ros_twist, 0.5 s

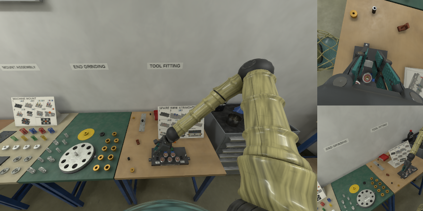R 549 -144 981, 17 40 -90, 92 -38 1, 23. Base. Head -17 36. Camera 134 -26 1699, 78 -24 -58, -29 -96 0

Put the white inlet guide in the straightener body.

twist: {linear: {x: -0.018, y: 0.020, z: -0.057}, angular: {x: 0.00, y: 0.00, z: 0.23}}
gripper: {position: 0.013}
cmd_vel: {linear: {x: 0.000, y: 0.000}, angular: {z: 0.000}}
head: {pan: 0.00, tilt: 0.00}
